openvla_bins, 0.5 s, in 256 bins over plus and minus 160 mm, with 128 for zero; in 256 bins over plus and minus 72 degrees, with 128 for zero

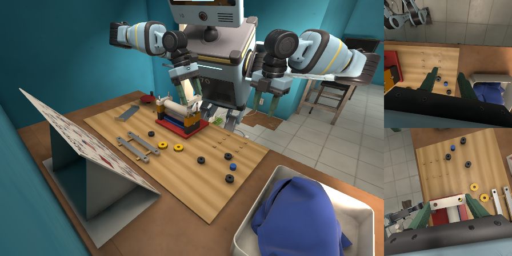R 1 -117 702, 29 91 28, -66 41 -63, 79. L 244 -62 623, -1 83 55, 62 44 -65, 48. Base. Camera 470, 2 -83 -55

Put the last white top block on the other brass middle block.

127 131 130 128 129 127 169 128 128 128 128 128 128 112 128 128 128
